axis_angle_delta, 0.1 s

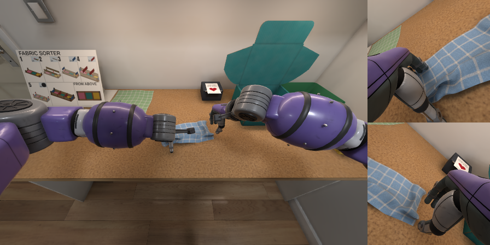R 527 -131 88, 1 1 -100, 99 17 2, 36, tips 15 22 124, 21 73 125, 4 72 125, -13 73 122. L 516 64 15, 0 0 -100, -97 -22 0, 96, tips 15 11 123, 21 -106 124, 4 -109 125, -13 -106 122. Base. Head 0 46. Camera 187 0 462, 70 0 -72, 0 -100 0

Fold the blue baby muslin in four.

right position: 0.0 0.0 0.0; gripper: 3.5; thumb: 0.0 0.0 0.0; index: 0.0 0.0 0.0; middle: 0.0 0.0 0.0; ring: 0.0 0.0 0.0
left position: -0.1 0.0 0.9; rotation: -0.20 0.97 0.10 0.3; gripper: 9.6; thumb: 0.0 0.0 0.0; index: 0.0 0.1 0.0; middle: 0.0 0.4 0.1; ring: 0.0 0.0 0.0
base: 0.0 0.0 0.0
head: 0.0 0.1
